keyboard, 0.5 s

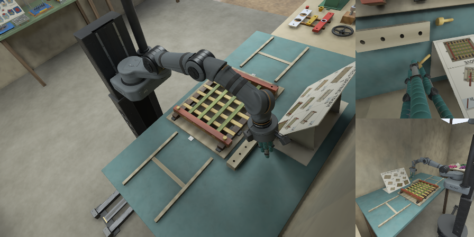R 224 816 409, 20 98 -9, 17 6 98, 21. Base. Camera 869, -15 78 61, 98 18 0

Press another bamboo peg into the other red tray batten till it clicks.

> d8 r47 w24 k6 q20 j1 x8
